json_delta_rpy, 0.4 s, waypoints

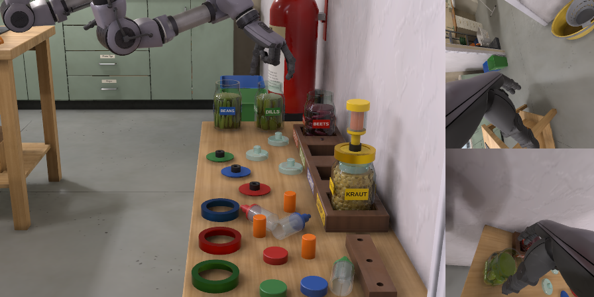R 503 -322 157, 0 0 -100, 61 -79 0, 88, tips 15 -4 125, 25 98 126, 5 99 126, -11 40 66, -27 38 59. L 274 436 180, -48 48 -73, -87 -29 39, 96, tips 15 12 123, 26 -105 124, 5 -106 125, -16 -106 122, -40 -102 103. Base. Camera -376 -1706 507, 44 84 -33, 88 -47 0

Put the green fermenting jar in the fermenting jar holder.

{"right": {"position": {"x": 1.6, "y": 0.6, "z": -13.1}, "rotation": {"roll": 0.1, "pitch": -0.1, "yaw": 0.1}, "grip": 0.92, "thumb": {"thumb_x": 0.1, "thumb_y": 0.0, "thumb_z": 0.0}, "index": {"index_x": 0.0, "index_y": -1.0, "index_z": 0.0}, "middle": {"middle_x": 0.0, "middle_y": 0.9, "middle_z": 0.0}, "ring": {"ring_x": -0.1, "ring_y": 0.0, "ring_z": 0.1}, "little": {"little_x": -0.1, "little_y": 0.0, "little_z": 0.1}}, "left": {"position": {"x": 0.4, "y": -0.2, "z": 0.1}, "rotation": {"roll": 0.0, "pitch": -0.1, "yaw": 0.0}}, "base": {"forward": -0.1, "left": -0.1, "turn_left": 0.0}}
